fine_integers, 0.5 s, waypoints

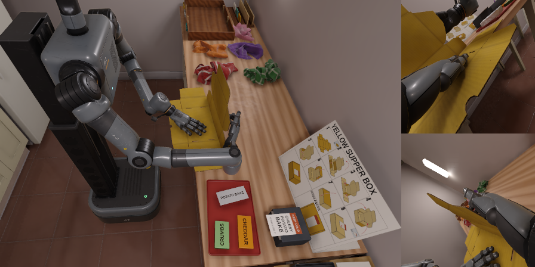R 567 -95 986, -54 83 15, 83 55 -8, 0, tips 67 95 79, 27 81 105, 6 85 111, -16 78 106. L 418 -6 778, 29 -13 -95, -83 45 -32, 29, tips 58 -103 74, 33 -143 95, 6 -154 100, -22 -144 97. Base. Camera 368 -780 1743, 10 62 -78, 99 -9 6
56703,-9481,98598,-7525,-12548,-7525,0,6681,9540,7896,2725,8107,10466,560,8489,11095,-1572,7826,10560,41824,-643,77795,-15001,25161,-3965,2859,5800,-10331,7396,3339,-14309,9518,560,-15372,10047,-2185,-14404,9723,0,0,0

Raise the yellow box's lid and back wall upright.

52632,-10136,96598,-6246,-16409,-6774,0,6687,9535,7900,2733,7989,10469,560,8475,11090,-1585,7672,10559,42023,-660,76595,-14832,24857,-4726,1274,5817,-10342,7409,3234,-13823,10082,560,-14383,11058,-2177,-14234,9918,4,0,-2
